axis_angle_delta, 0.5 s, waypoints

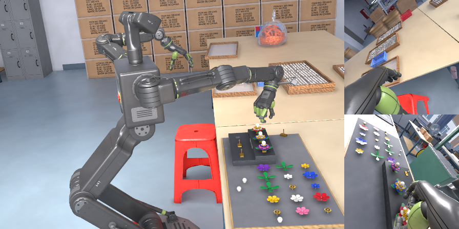R 554 -143 107, 0 0 -100, -78 -63 0, 27, tips 16 18 106, 16 76 108, 6 43 74, -10 40 66, -21 39 60. L 315 457 254, 0 0 -100, -100 0 0, 96, tips 15 12 123, 21 -106 124, 4 -106 125, -13 -107 122, -28 -104 102. Base. Camera -153 -1725 815, 17 92 -35, 97 -21 -9

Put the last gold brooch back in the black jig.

right position: 3.3 0.8 -0.6; rotation: -0.01 0.01 1.00 34.6; gripper: 2.7; thumb: -0.1 0.0 0.0; index: 0.0 0.0 0.0; middle: 0.0 0.0 0.0; ring: 0.0 0.0 0.0; little: 0.0 0.0 0.0
left position: 0.0 0.0 -0.1; rotation: 0.94 -0.34 -0.09 0.1
base: 0.0 0.0 0.0
